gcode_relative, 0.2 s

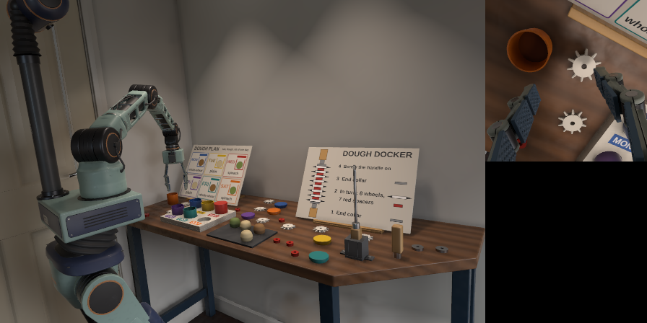R 516 428 98, 0 0 -100, 77 -64 0, 72. Base. Camera -298 -1020 472, 65 74 -17, 74 -66 -8

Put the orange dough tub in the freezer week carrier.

G91 G1 X-0.6 Y38.7 Z-5.3
